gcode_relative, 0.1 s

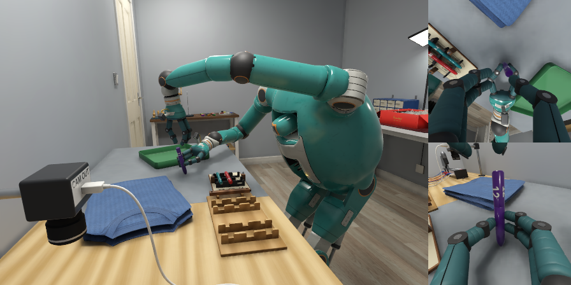R 525 -159 53, 79 56 -25, 58 -81 0, 11, tips 0 -14 145, 12 15 147, -12 14 147. L 543 -123 158, -13 -10 -99, 60 -80 0, 27, tips 0 24 147, 12 -21 147, -12 -20 147. Base. Camera 732 878 365, -31 -93 -21, -95 32 -4

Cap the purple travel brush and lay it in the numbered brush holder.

T1 G91 G1 X0.2 Y0.1 Z0.4 A0.0 B0.0 C0.0 S0.2
T2 G91 G1 X-0.5 Y0.1 Z0.8 A0.0 B0.0 C0.0 S24.5
